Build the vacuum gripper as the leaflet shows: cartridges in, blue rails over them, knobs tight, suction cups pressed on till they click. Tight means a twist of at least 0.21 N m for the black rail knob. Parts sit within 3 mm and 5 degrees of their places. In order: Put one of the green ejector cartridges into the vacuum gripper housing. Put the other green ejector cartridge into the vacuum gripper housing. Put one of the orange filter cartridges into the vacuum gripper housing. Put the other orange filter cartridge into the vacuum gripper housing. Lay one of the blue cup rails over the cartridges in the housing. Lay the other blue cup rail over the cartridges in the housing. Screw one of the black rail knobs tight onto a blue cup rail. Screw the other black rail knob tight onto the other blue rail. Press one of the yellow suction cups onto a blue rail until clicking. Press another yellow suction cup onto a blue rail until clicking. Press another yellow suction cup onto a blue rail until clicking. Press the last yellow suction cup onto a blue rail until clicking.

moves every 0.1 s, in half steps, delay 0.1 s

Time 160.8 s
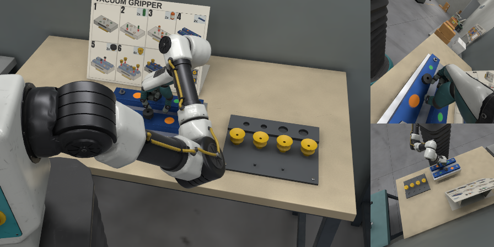C544 R481703481500600500402500517019t515522624i515570625m506543574r490541566l479539560e508676404

hold
R490496500i500501500
R461498505
R432498507
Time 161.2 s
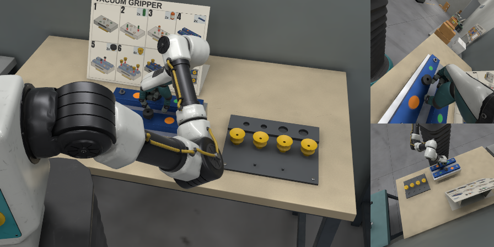C544 R478703481500600500402500517020t515522624i515571625m506543574r490541566l479539560e505677405

R437496490
R467496467
R485498448
R493498442t507506500
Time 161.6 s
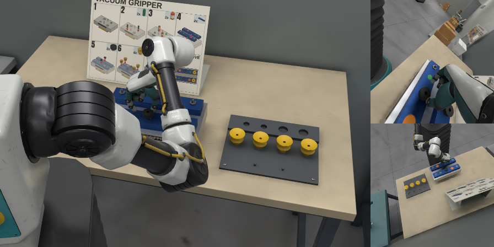C544 R471703478501600500401501517028t505514624i515571626m506543574r490541566l479539560e501681402

R522496450t512510500
R554496469t513515500
R556498505t505508499
R530500535t499500500
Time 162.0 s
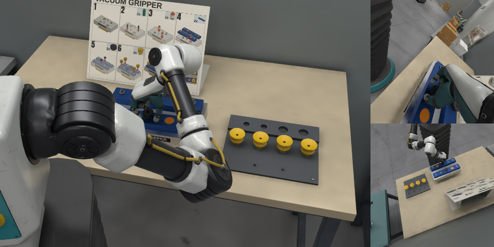C544 R478703471501600500401500517017t518525624i515572626m506543574r490541566l479539560e514675395

R510498553
R507498558t497497500
R477500545i499489499
R441500525i500489498
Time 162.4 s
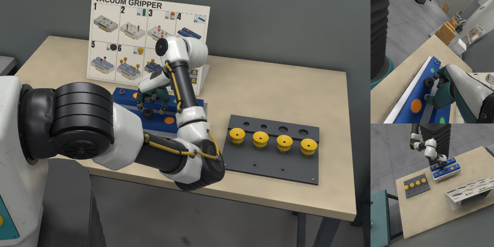C544 R478703481500600500401500517021t515523624i515573626m506543574r490541566l479539560e506677404

R440496491i500496499
R464494462i500501500
R486496445
R492498443t508503501
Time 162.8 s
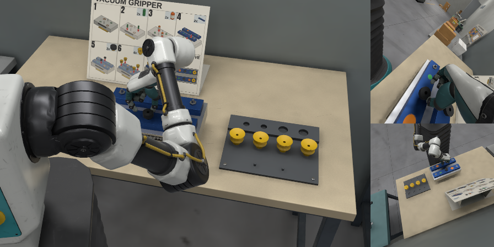C544 R471703478501600500401501517027t504515624i515571625m506543574r490541566l479539560e501681402

R523496452t514509501
R554496471t513514500
R555496506t505508499
R528500534t499501499
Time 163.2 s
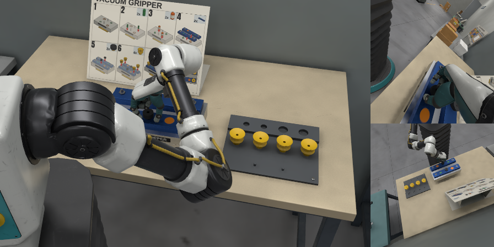C544 R478703472500600500401500517018t519525624i516572625m506543574r490541566l479539560e514675396

R512500551t496498500
R508500557
R478500547i498489499
R442498527i499488499
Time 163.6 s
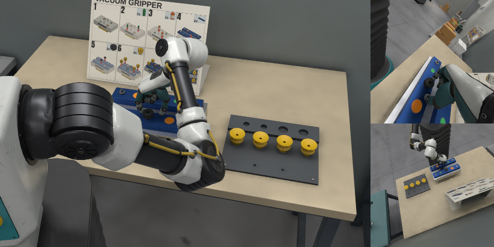C544 R478703481500600500401500517020t515523624i515573625m506543574r490541566l479539560e506677404

R438496492i500496500
R464494462i500501500
R484496447
R492498443t508503500
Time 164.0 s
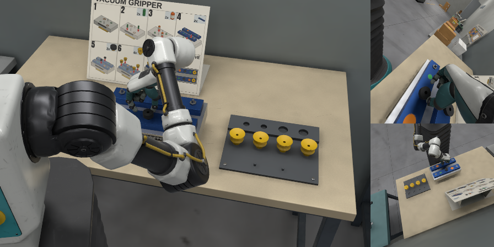C544 R470703478501600501401500517023t502519623i515571625m506543574r490541566l479539560e501681402

R524498449t515505501
R556496462t520509501
R554496494t521511500
R529496531t504502500
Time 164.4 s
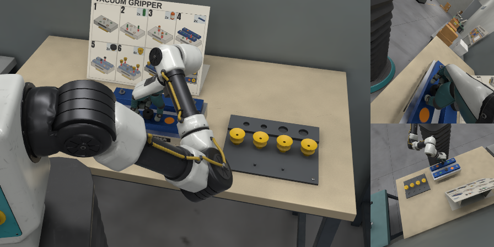C544 R478703471500600500401500517019t518524624i515573626m506544574r490541566l479539560e514675395

R510500553t498498501
R506498561t495497501i499495500
R477500555i497492499
R445500537i497487499
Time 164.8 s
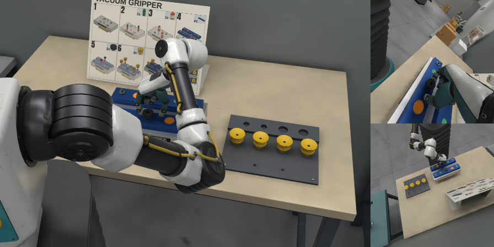C544 R478703480500600500401500517022t516522625i516575626m506544574r490541566l479539560e506677404

R441498495
R465494464i499500500
R483494445i500502500
R491496442
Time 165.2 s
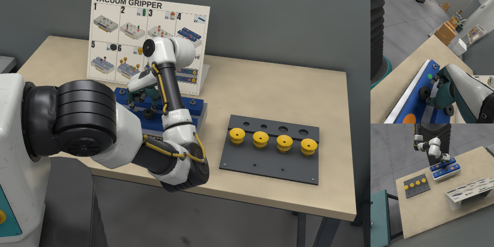C544 R471703478501600501401500517025t502517624i515570626m506543574r490541566l479539560e501681402

R524496449t515506500
R554496466t519512500
R554496501t512510499
R526498530t501502500
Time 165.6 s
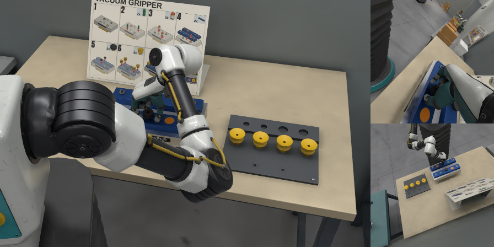C544 R478703471500600500401500517018t519524624i515572626m506544574r490541566l479539560e514675395

R504500535t497498501
Rt495498501i498499500
hold
hold
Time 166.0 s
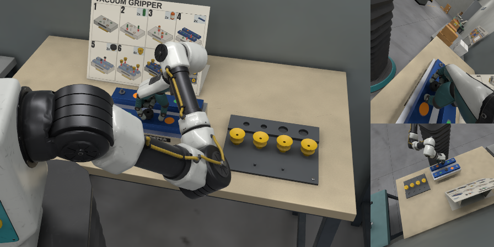C544 R478703473500600499401500515020t515523625i520572626m506544574r490541566l479539560e511676399

Ri495499499
R494498522504506499500i494499499
R477498525506510498500i493498499
R471498528t500507500i494497500
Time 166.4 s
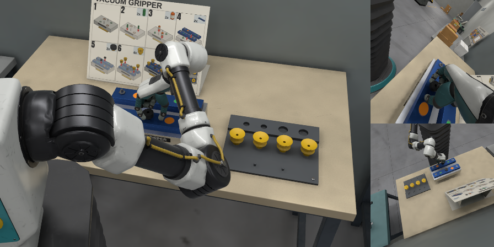C544 R477703474499600500401499516020t515523625i518573626m506544574r490541566l479539560e509677399

R479498521i496501500
Rt500507500i500501500
Rt500505498i501495499
Rt500515496i502484497m500500498r500500498l500500498
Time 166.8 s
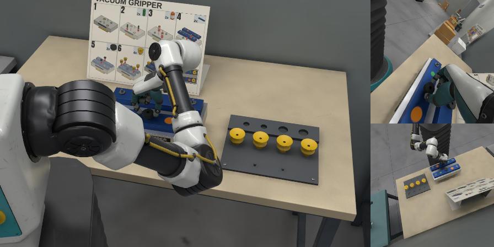C544 R475703477500600501402500519016t516526625i515571625m506543574r490541566l479539560e507679400

Rt502525491i504475492m500500497r500500497l500500497
R494496499t503532487i504471489m500500497
Rm500500497r500500497l501500497
R494494499500508500500m500500497r500500497
R494496499500522500500m500500497l501501498
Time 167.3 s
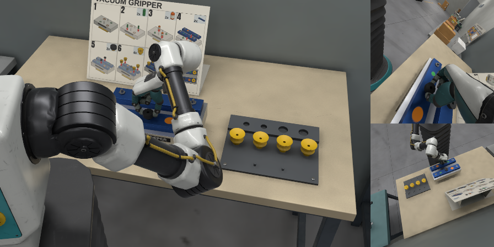C544 R475703477500600501402500520012t515528624i515566625m506543570r491541562l479539556e507679400

R494496499500532500500m500500497r499500497l500500498
R494494499501536502500
R496494501501538502500t507531488m500500497r500501497l500500498
R497496502501540502500
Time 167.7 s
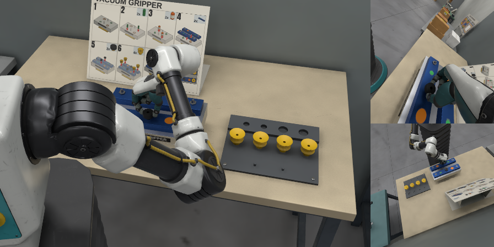C544 R475703477500600501408500539012t511528624i515566625m506544567r490540559l479539554e509679394

R497496502502532499500
R498494501502518499500t511532488m500501498r499501498l500501499
hold
Rt514532488i503475490l500501499
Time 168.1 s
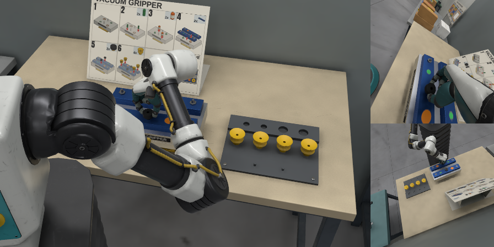C544 R475703476500600501416500554011t508528624i517565625m506544564r490542557l479540552e510680391

hold
R497494502500502500500t515532487r500501499l500501499
R497496500500514500500
R497496500498526501500
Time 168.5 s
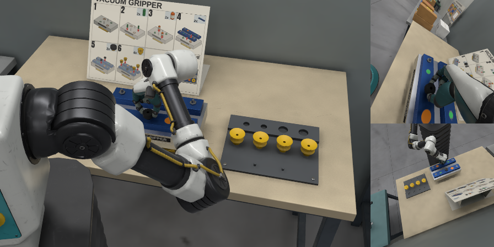C544 R475703477500600501417500556012t510528624i518565625m506545563r490543556l478541551e510680391

R497494500500536500500t515532487
R497494500499536498500
R497494500500526500500t517532487
R497494500500512500500
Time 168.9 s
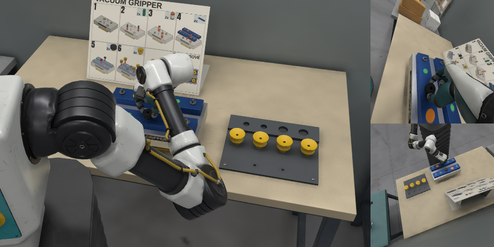C544 R475703477499600500431500572011t509529624i518565625m506545563r490543556l478542550e508682388

Rt519532487
hold
Rt520532486
hold
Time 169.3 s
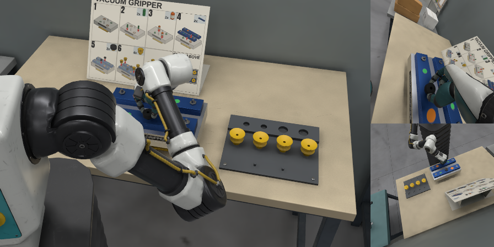C544 R475703477500600500431500572011t510528624i518565625m506545563r490543556l478542550e508682388

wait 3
Rt511517495i500486495
Rt499500500i500499500
Rt500498500i500502500
R497494500499502498500t501497500i500504500
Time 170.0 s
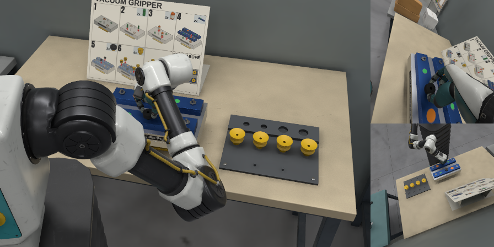C544 R475703477500600500431499572014t509526624i519566625m506545563r490543556l478542550e508682388

Rt503492500i499507500m500499503r500499502l500499501
Rt505493500i498507500m500500506r500498506l501498505
Rt504496500i497502500m500499507r500499504l500499504
Rt503500500m500500506l501498504
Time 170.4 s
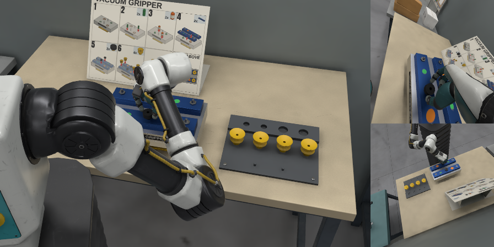C544 R475703477500600500431500573025t513519624i517574625m506544568r490541559l478540554e507682388

Rm500500505r500499505l501499504
Rt501502500r500499505l501500504
Rm500500502r500499504
R497500500r500500502
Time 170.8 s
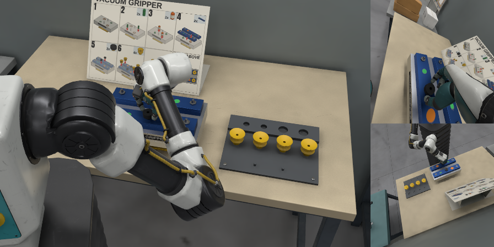C544 R475703477500600500432500573023t515520624i515572625m506544573r490540565l479539558e507682388

Rl500500501
R500500500
hold
hold
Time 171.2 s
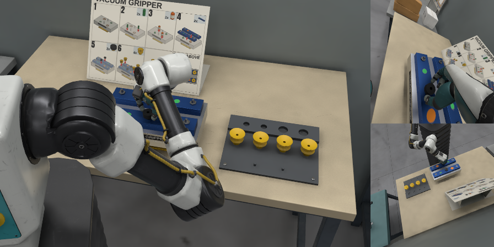C544 R475703477500600500432500573022t515521624i515572625m506543574r490540566l478539560e508682388

R497498500
R497488500
R496470498
R504444502499504498500t500487500i499513500
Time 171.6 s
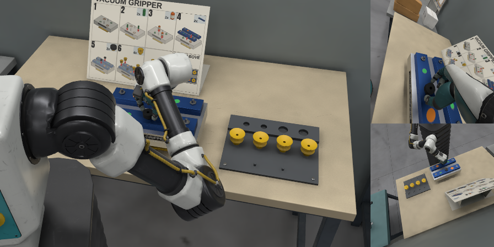C544 R475701477500600500431500573022t515521624i515572625m506543574r490540566l478539560e508682389

R515426506498510497500
R533426510496520495500t500490500i500510500
R551448514495528494500
R565474516493536490500
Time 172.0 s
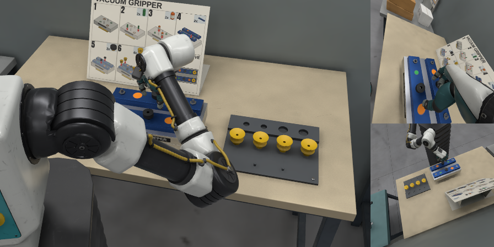C544 R481689478503600497440504580041t515509624i515585625m506544574r490540566l478539560e517674393

R571494516494538489500
R574508514495540486500
R577516512495540486500
R576524507496538488500
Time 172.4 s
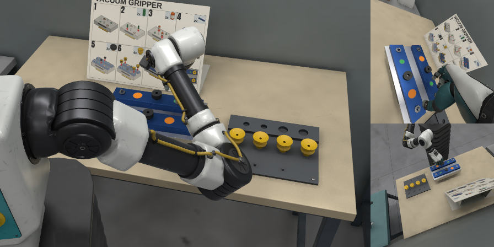C544 R496690481509599491464511593041t515508624i515585625m506544574r490540566l478539560e521670392

R578526506497538487500
R581530503498538484500
R583532499499538483500
R583534497499538483500
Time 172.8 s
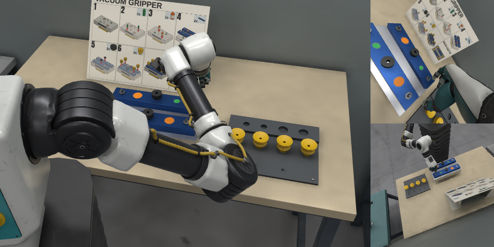C544 R512696482515598487490515598041t515508624i515585625m506544574r490540566l478539560e523668389

R584534494501538482500
R584534491503536480500
R585536490503536480500
R587538486504534479500
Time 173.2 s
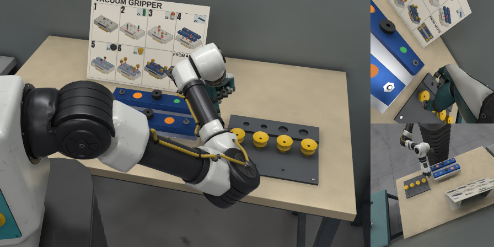C544 R530703480523596483517514598041t515508624i515585625m506544574r490540566l478539560e524669386

R586540484504534479500
R588542480505534476500
R587542479506534475500
R577546479507528477500
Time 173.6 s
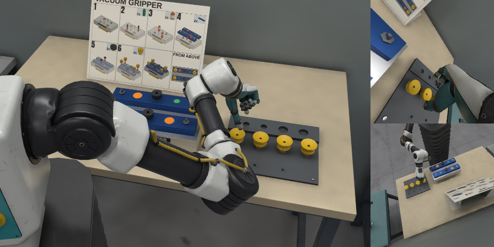C544 R548712476532592479540507591041t515508624i515585625m506544574r490540566l478539560e522671384

R559544482505522481500
R539536488503514488500
R516520495502506493500
R502508499
